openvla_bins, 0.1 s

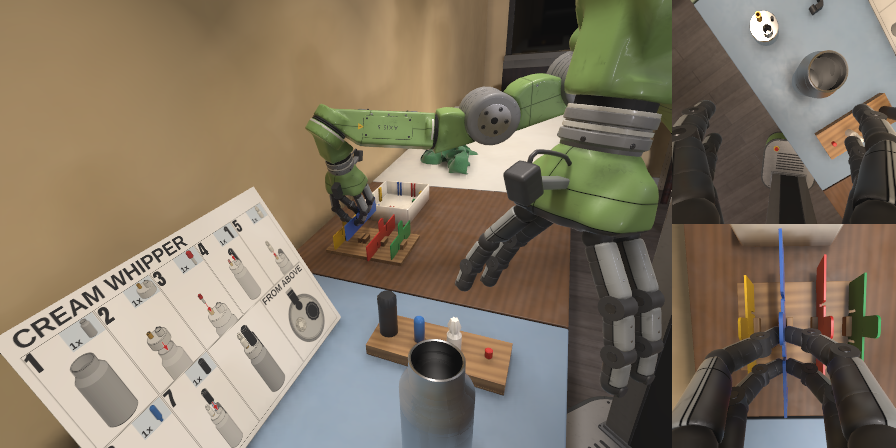R 50 -21 954, 26 69 68, 88 13 -46, 0, tips 18 -6 145, 18 6 146, -18 7 146, -18 -6 146. L 182 81 347, -12 93 34, -45 -35 82, 126, tips 18 74 147, 18 -74 147, -18 -74 147, -18 74 147. Base. Camera 506, -11 -89 -45

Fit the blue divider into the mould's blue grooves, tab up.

132 113 132 128 128 128 0 128 128 128 128 128 128 128 128 128 128 128 128 128 128 128 128 128 128 255 128 128 128 128 128 128 128 128 128 128 128 128 128 128 128
